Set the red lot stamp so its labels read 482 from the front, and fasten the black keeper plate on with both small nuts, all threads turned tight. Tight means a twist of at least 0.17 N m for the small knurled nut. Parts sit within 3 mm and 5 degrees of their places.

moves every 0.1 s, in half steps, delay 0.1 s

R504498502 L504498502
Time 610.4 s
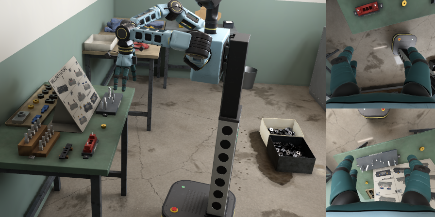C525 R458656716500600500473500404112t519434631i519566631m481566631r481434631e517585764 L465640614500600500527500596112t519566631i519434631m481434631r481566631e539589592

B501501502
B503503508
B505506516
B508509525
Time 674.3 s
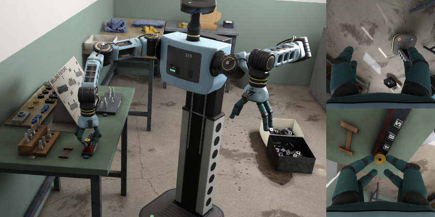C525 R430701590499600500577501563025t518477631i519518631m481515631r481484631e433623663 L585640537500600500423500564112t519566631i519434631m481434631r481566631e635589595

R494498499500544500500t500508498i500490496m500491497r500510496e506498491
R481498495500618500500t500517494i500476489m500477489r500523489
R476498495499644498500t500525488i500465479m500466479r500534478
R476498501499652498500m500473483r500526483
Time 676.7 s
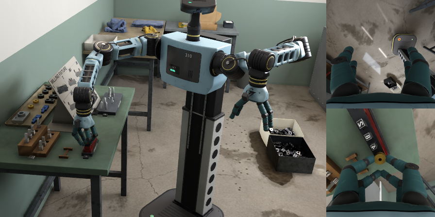C525 R423701590500600500572500430021t518481630i519518631m481507627r481493627e433622662 L585640537500600500423500564112t519566631i519434631m481434631r481566631e635589595

R507498500500456500500t500497500
R517498492500384500500
R522500493500356500500t500501500m500501500r500499500
R524500499500350500500t500502500i500501500m500502501r500498501
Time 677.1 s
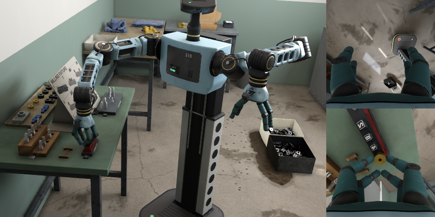C525 R426701589500600500599500484024t518479630i519519631m481509627r481492627e434623662 L585640537500600500423500564112t519566631i519434631m481434631r481566631e635589595

R524500505500348500500t500502501i500496500m500507504r500493504
R523498510500348500500t500497501
R520498513500364500500m500505503
R508498507500448500500t500505499i500493498m500495499r500505499
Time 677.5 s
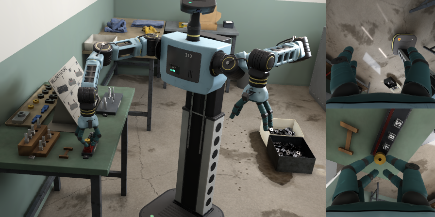C525 R430701590500600500577500563025t518477631i519518631m481514631r481486630e433623663 L585640537500600500423500564112t519566631i519434631m481434631r481566631e635589595

R493498500500544500500t500517494i500478490m500479490r500521490
R481500495500618500500t500526489i500466480m500467480r500533480
R476500495500644500500t500524488i500465478m500471480r500529480
R476498501498652501500t501522490i500466480m500476484r500524484e506492491
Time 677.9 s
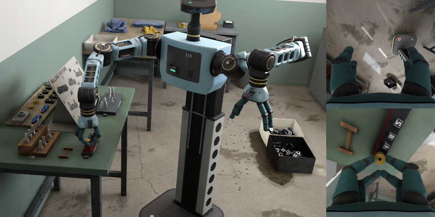C525 R427701588500600500600500507018t518482629i519516630m481505627r481495627e434624662 L585640537500600500423500564112t519566631i519434631m481434631r481566631e635589595

R476498508498652501500t501516494i500474488m500482490r500518490
R478498514498652501500t500505499i500491497m500494497r500506497
R481498517500642500500t500499500i500501500m500501500r500499500
R488498514500602500500t499497500i500503500m500503500r500497500
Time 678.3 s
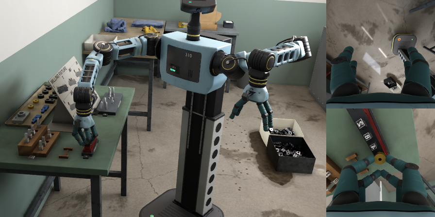C525 R423701590500600500570500428021t518480630i519518631m481507628r481493628e433622662 L585640537500600500423500564112t519566631i519434631m481434631r481566631e635589595

Rt500497500i500503500m500503500r500497500
hold
hold
R500500503t500501500i500501500m500508501r500492501
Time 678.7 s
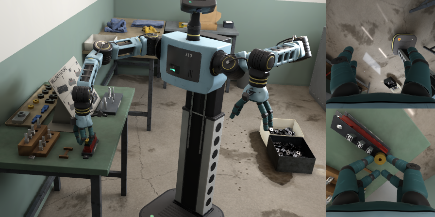C525 R423701590500600500559500419026t518478630i519520631m481509628r481491628e433622663 L585640537500600500423500564112t519566631i519434631m481434631r481566631e635589595

R500500503500492500500i500502500m500510502r500490502
R506500498500450500500t500501501m500510503r500490503
R514498495500402500500t500500501m500507502r500493502
R520498493500366500500
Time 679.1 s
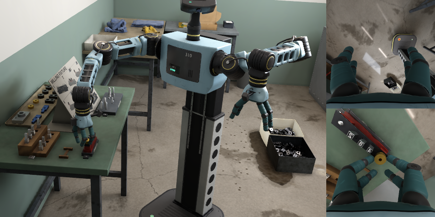C525 R424701590500600500583500444027t518479631i519522631m481519630r481481630e433622662 L585640537500600500423500564112t519566631i519434631m481434631r481566631e635589595

R524498495500352500500m500503501r500497501
R524498499500350500500
R524500505500350500500t501505500i500495500m500496500r500504500
R523500510500350500500m500496500r500504500
